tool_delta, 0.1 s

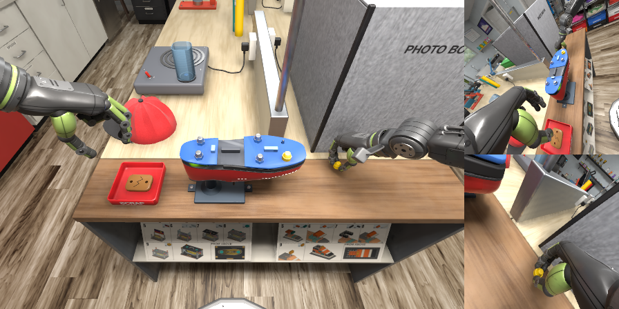R 307 522 403, 1 100 -1, -38 1 92, 14, tips 15 32 124, 24 60 126, 6 61 125, -10 40 62, -22 40 56. L -223 298 276, 3 100 1, -76 3 -64, 44, tips 15 -18 124, 24 -76 126, 6 -77 125, -10 -40 66, -22 -39 59. Base. Head 0 50. Camera 1388, 0 77 64, 100 0 0

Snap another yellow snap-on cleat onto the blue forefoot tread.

R503501494500500500486t501504499i500498499m500498499r500500501l500500500 L500500500500500500501t500500500i500500500m500500500r500500499l500500500 B500500500
